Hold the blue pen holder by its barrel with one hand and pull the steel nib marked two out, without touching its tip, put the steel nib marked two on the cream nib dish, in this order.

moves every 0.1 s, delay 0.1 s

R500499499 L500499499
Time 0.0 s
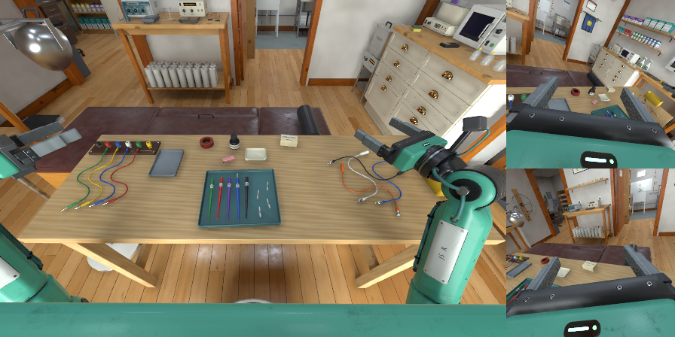C549 R580575352459508591591501541110e600648251 L400565337556507583581476447110e393643255

R500497499 L500497499
R501491499e500492500 L500491499e500492500
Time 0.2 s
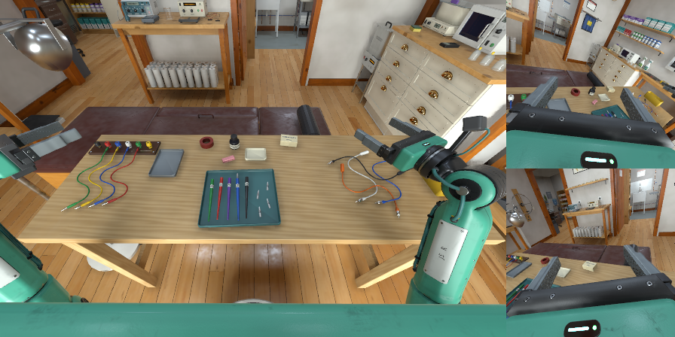C549 R579575352459508591591501541110e600648251 L400565338556507583581476447110e393643255

R501483499e499483499 L501483499e501483500
R501476498e500478501 L501476498e500478501
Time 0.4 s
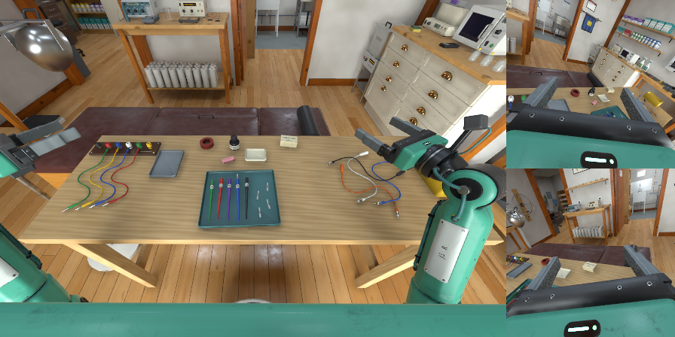C549 R580575352459508591591501541110e600648251 L400565338556507583581476447110e393643255

R500473498e503477505 L501472498e496476503
R500475499e502478504 L500475499e497477502
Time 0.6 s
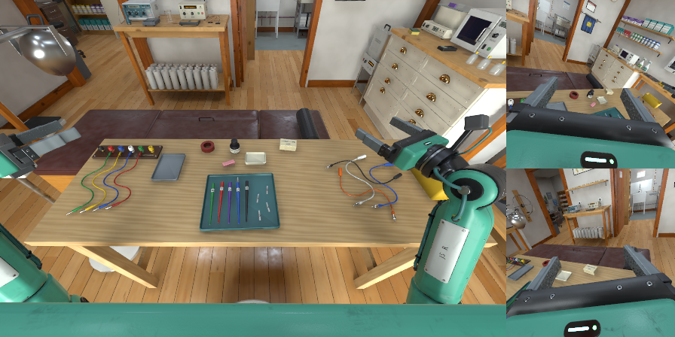C549 R580574352459508591591501541110e601648252 L401563337556507583581476447110e392642256

R500477500e500479502 L500478499e499478501
R501479499e500479500 L500478499e500479500
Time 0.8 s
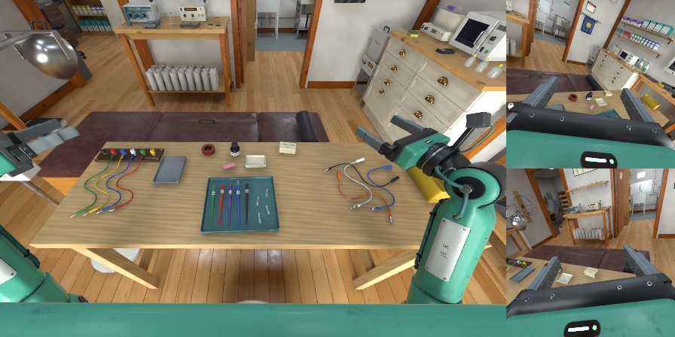C549 R580573352459508591591501541110e601647253 L400563337556507583581476447110e392642256

R501479499e500479499 L500478499e501479500
R500479499e499479499 L500479499e501479500
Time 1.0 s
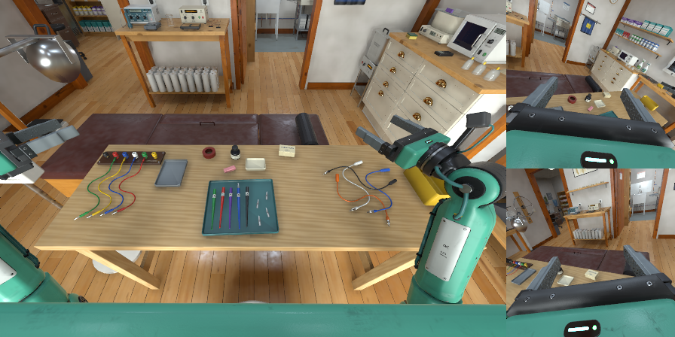C549 R580573352459508591591501541110e601647252 L400563338556507583581476447110e392642256

R500480499e498480498 L501480498e502480499
R500485498e496482494 L501485498e505483497
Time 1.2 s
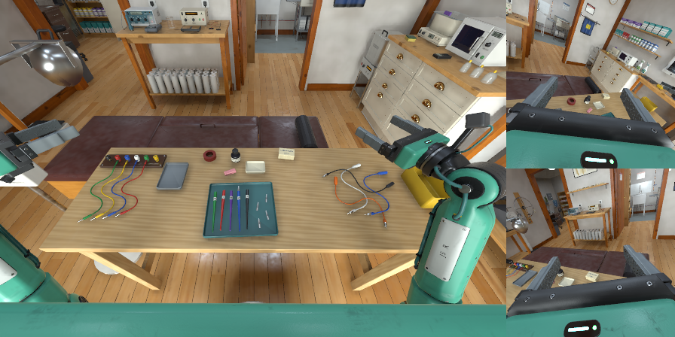C549 R579574352459508591591501541110e601648252 L400564337556507583581476447110e392642256

R501493498e497490495 L500492499e504491498
L500498499
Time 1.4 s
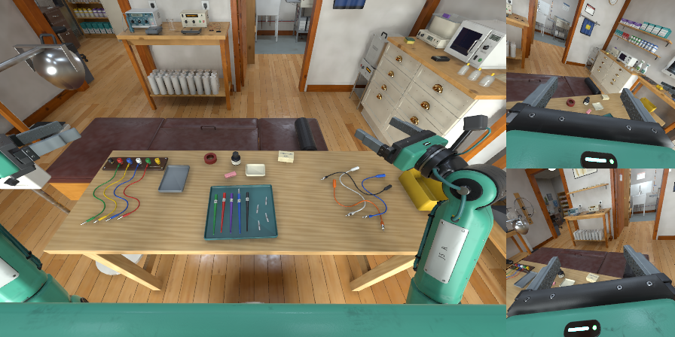C549 R579575352459508591591501541110e600649251 L401565337556507583581476447110e393644255

hold
hold
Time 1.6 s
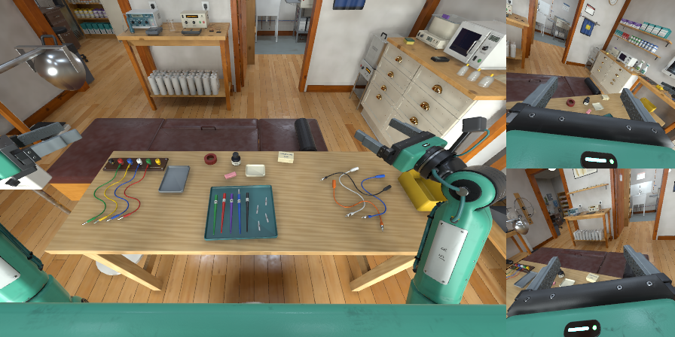C549 R580575352459508591591501541110e600648251 L400565338556507583581476447110e393643255

R500498499
R499499498
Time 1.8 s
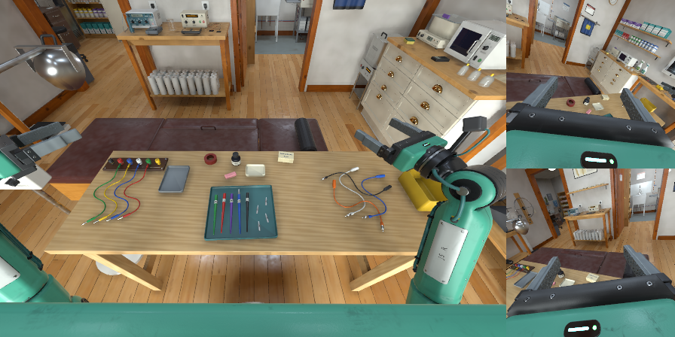C549 R580575352459508591591501541110e600648251 L400565338556507583581476447110e393643255

R492504498498501499500
R483510498495501498500
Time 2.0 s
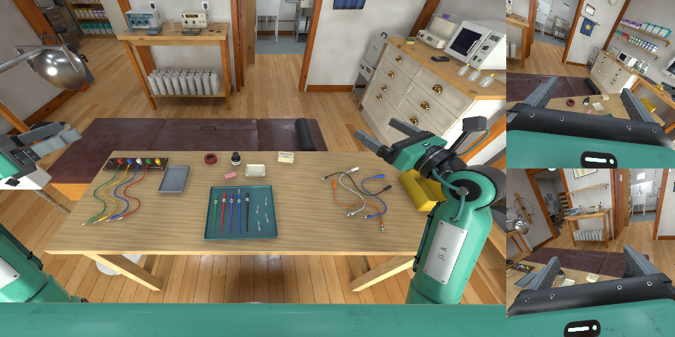C549 R578576352459509591591501541110e599648251 L400565337556507583581476447110e393643255

R473515498491502496500
R466520497487503494500
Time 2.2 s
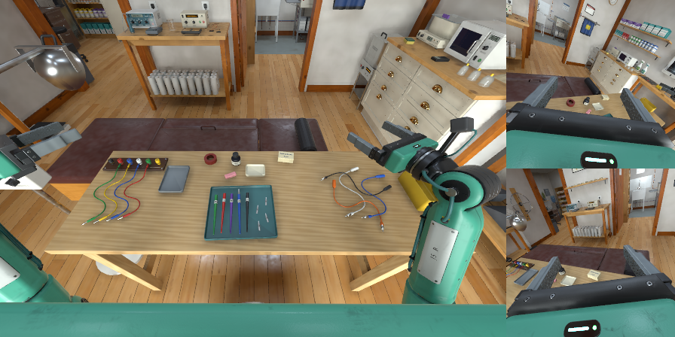C549 R574578352460513591592501540110e599649251 L400565337556507583581476447110e393643255

R463523496483503493500
R463524495481503492500
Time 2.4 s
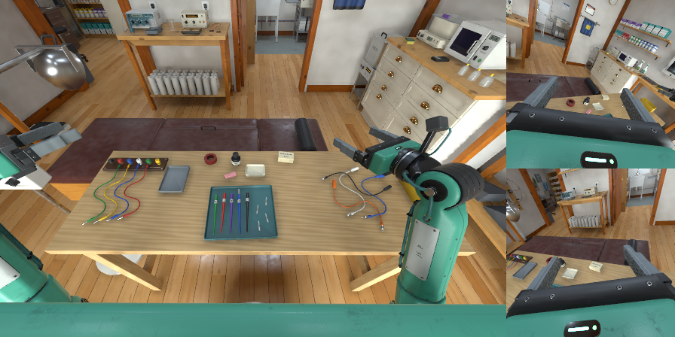C549 R567583351463525590593501538110e597649254 L400565338556507583581476447110e393643255

R464524495480503492500
R464525494480503492493e495489537
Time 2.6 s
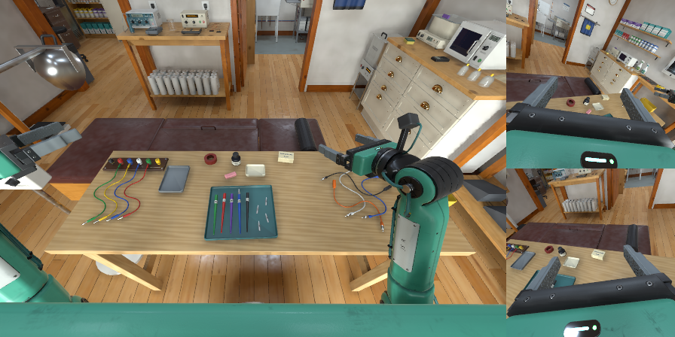C549 R558589350468540586594500535110e596648260 L400565338556507583581476447110e393643255

R463525493480503493500e508482539
R462526493480503493486e516475542
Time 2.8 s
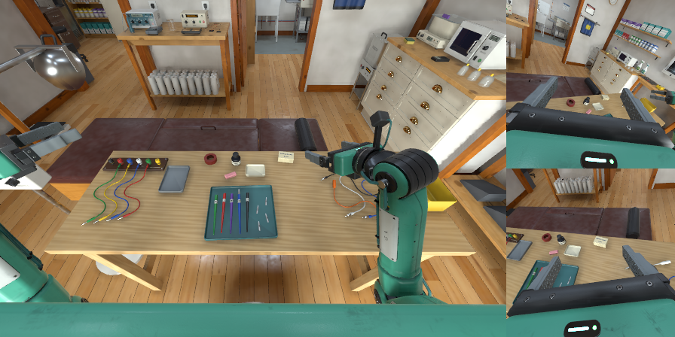C549 R548596349474557578595500532103e596643271 L401565337556507583581476447110e394643255

R462527493481503494500e514473541
R461527493484503495490e507475538
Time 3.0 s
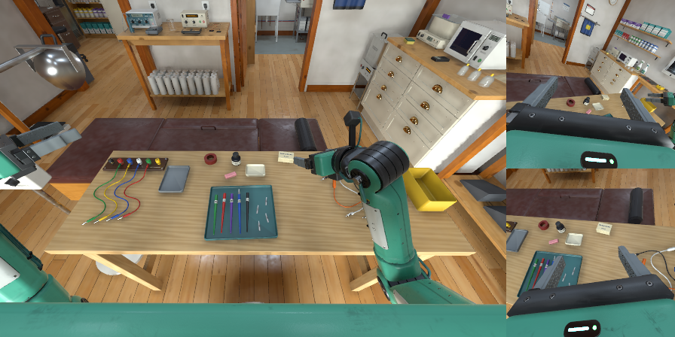C549 R542600348478566572595500530093e598641276 L400565337556507583581476447110e393643255

R460526493489503497500e504479530
R459526494494503499491e503481524
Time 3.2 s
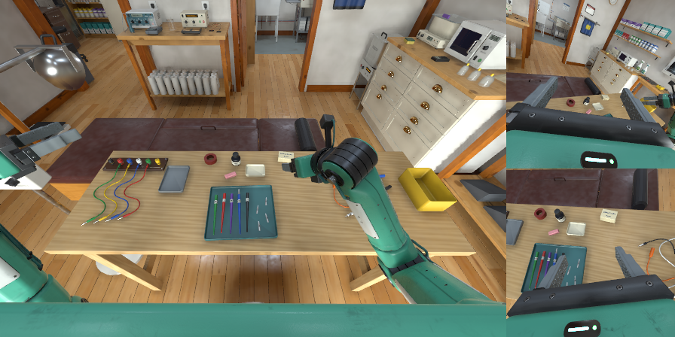C549 R531608346483575564597499526083e600633287 L400565337556507583581476447110e393643255

R460526494496503500500e501482522
R461527494497503501490e497483523
